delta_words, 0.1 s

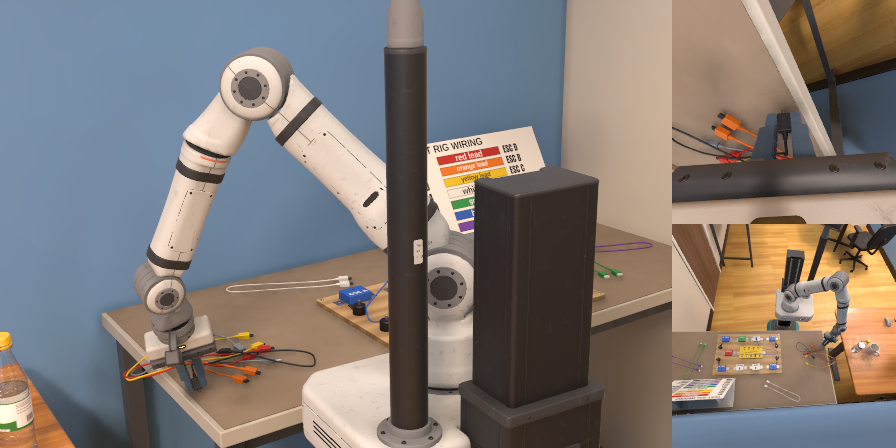R -272 729 1468, 13 93 35, -96 20 -17, 14. Base. Camera 1576, -1 29 96, 100 3 0

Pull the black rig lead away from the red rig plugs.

R left 3 up 2 near 2 tipnear 2 ccw 1 tipleft 11 close 14 B500500500
